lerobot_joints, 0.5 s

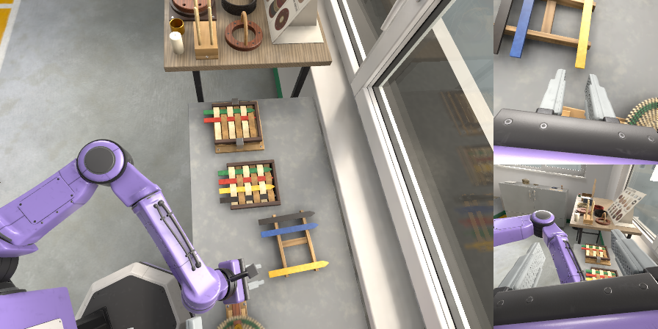R joints 150 65 61 137 -8 -10 121, 371 -4 436, 30 95 -7, 92 -27 30, 94. L joints 95 23 75 106 27 75 60, 551 -25 80, 63 -19 -75, -29 -96 0, 30. Torso joints 586. Camera 491 31 851, 22 30 -93, 89 -45 7
{"right_j1.pos": 150.4, "right_j2.pos": 65.1, "right_j3.pos": 61.1, "right_j4.pos": 137.4, "right_j5.pos": -7.9, "right_j6.pos": -9.8, "right_j7.pos": 121.0, "right_grip.pos": 100, "left_j1.pos": 94.7, "left_j2.pos": 23.2, "left_j3.pos": 74.9, "left_j4.pos": 106.2, "left_j5.pos": 27.3, "left_j6.pos": 74.7, "left_j7.pos": 60.2, "left_grip.pos": 32, "t1.pos": 586.3}

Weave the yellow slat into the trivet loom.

{"right_j1.pos": 150.5, "right_j2.pos": 65.0, "right_j3.pos": 61.2, "right_j4.pos": 137.3, "right_j5.pos": -7.8, "right_j6.pos": -10.0, "right_j7.pos": 121.1, "right_grip.pos": 100, "left_j1.pos": 94.2, "left_j2.pos": 21.5, "left_j3.pos": 75.2, "left_j4.pos": 104.5, "left_j5.pos": 27.2, "left_j6.pos": 74.6, "left_j7.pos": 60.2, "left_grip.pos": 32, "t1.pos": 585.5}
